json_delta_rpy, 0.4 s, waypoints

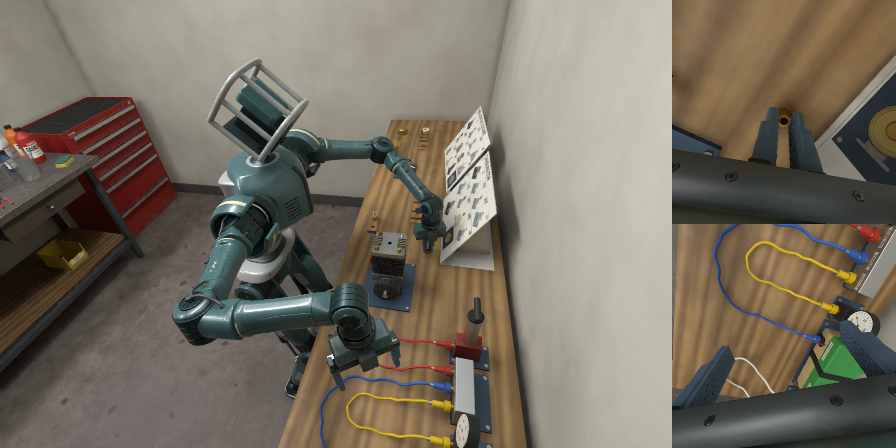R 452 -484 309, 12 -1 -99, 82 57 9, 110. L 533 201 24, 0 0 -100, 94 35 0, 12. Base. Camera 548 -825 992, -27 73 -63, 96 28 -9

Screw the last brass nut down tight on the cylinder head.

{"left": {"position": {"x": -14.1, "y": -27.6, "z": 120.1}, "rotation": {"roll": -0.4, "pitch": 0.3, "yaw": 26.1}, "grip": 0.00}, "base": {"forward": -0.2, "left": 0.2, "turn_left": 0.0}}
